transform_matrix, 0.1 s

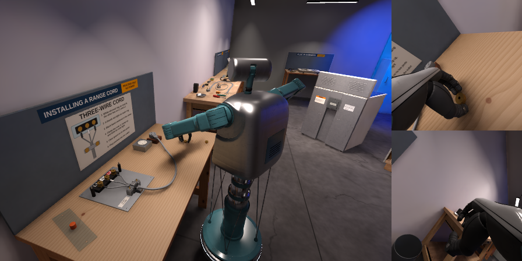R 376 -498 132, 65 2 -76, 76 -16 64, 18, tips 17 23 106, 17 70 108, 6 44 75. L 477 76 19, 0 0 -100, -91 -42 0, 35, tips 15 -22 124, 24 -72 126, 6 -72 125. Base. Camera -474 868 723, 65 -61 -45, -67 -74 4
right matrix: 0.109 0.756 0.645 0.376 0.988 -0.156 0.016 -0.498 0.113 0.636 -0.764 0.132; gripper: 0.018; thumb: 0.017 0.023 0.106; index: 0.017 0.070 0.108; middle: 0.006 0.044 0.075
left matrix: 0.417 -0.909 -0.002 0.477 -0.909 -0.417 -0.001 0.076 0.000 0.002 -1.000 0.019; gripper: 0.035; thumb: 0.015 -0.022 0.124; index: 0.024 -0.072 0.126; middle: 0.006 -0.072 0.125
base: 0.000 0.000 0.000

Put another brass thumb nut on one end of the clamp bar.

right matrix: 0.109 0.756 0.645 0.376 0.988 -0.156 0.016 -0.499 0.113 0.635 -0.764 0.132; gripper: 0.019
left matrix: 0.417 -0.909 -0.002 0.477 -0.909 -0.417 -0.002 0.076 0.001 0.002 -1.000 0.019; gripper: 0.024; thumb: 0.015 -0.027 0.124; index: 0.024 -0.065 0.126; middle: 0.006 -0.067 0.125
